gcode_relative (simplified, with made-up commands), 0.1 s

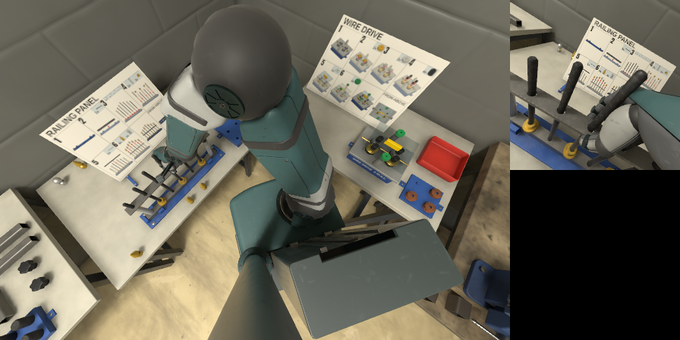R 324 390 173, -16 18 -97, 83 56 -3, 24, tips 15 27 124, 23 66 125, 6 66 125. Base. Camera -6 158 814, 35 -10 -93, -28 -96 0

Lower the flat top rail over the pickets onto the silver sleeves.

G91 G1 X0.0 Y0.2 Z-3.6 A0.0 B0.0 C0.0 S9.4
